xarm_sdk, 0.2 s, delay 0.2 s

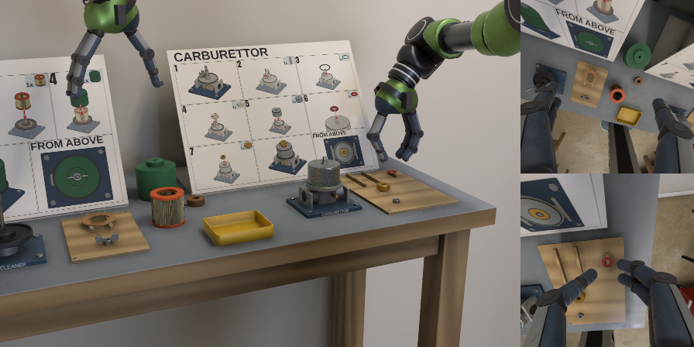R 579 -312 56, 0 0 -100, -23 -97 0, 28, tips 0 -23 145, 12 22 147, -12 22 147. L 715 220 239, 4 0 -100, 0 -100 0, 126, tips 0 75 145, 12 -74 147, -12 -74 147. Base. Camera -308 627 423, 79 -54 -31, -57 -82 -1
right.set_servo_cartesian([579.4, -311.8, 55.7, -180.0, 0.2, -13.1])
right.set_gripper_position(185)
right.move_thumb(0.0, -22.8, 145.4)
right.move_index(11.5, 21.6, 146.7)
right.move_middle(-11.5, 22.0, 146.6)
left.set_servo_cartesian([715.2, 220.4, 238.9, 180.0, -2.3, 0.0])
left.set_gripper_position(850)
left.move_thumb(0.0, 75.2, 145.4)
left.move_index(11.5, -74.1, 146.5)
left.move_middle(-11.5, -74.1, 146.5)
base.move(0.0, 0.0, 0.0)

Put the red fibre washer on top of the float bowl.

right.set_servo_cartesian([581.6, -311.9, 38.3, -180.0, 0.1, -13.0])
right.set_gripper_position(187)
right.move_thumb(0.0, -23.5, 145.6)
right.move_index(11.5, 21.6, 146.8)
right.move_middle(-11.5, 21.6, 146.3)
left.set_servo_cartesian([715.7, 220.1, 238.8, 180.0, -2.2, 0.0])
base.move(0.0, -0.1, 0.0)
